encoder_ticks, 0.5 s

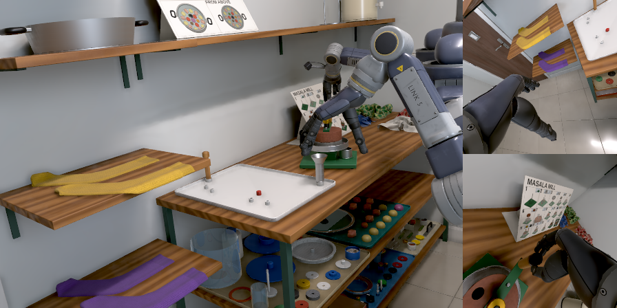R joints 76 88 -77 73 49 -90 68, 472 -610 241, -1 0 -100, 25 -97 0, 27, tips 15 26 125, 24 68 125, 6 68 125, -10 40 58, -22 40 53. L joints -93 -67 145 127 82 -114 20, 321 351 308, 0 0 -100, -100 0 0, 96, tips 15 12 123, 21 -106 124, 4 -106 125, -13 -107 122, -28 -104 102. Torso joints 580. Base. Camera 198 1249 567, 36 -89 -27, -93 -35 -9
2908,3046,1176,2878,2604,1029,2827,27,15,26,125,24,68,125,6,68,125,-10,40,58,-22,40,53,995,1289,3698,3495,2986,754,2280,96,15,12,123,21,-106,124,4,-106,125,-13,-107,122,-28,-104,102,580,0,0,2048

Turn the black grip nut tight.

3019,2986,1267,2843,2888,1249,2069,37,15,20,125,24,72,125,6,73,125,-10,40,64,-21,40,57,993,1290,3695,3494,2982,755,2280,96,15,12,123,21,-106,124,4,-106,125,-13,-107,122,-28,-104,102,581,0,0,2048
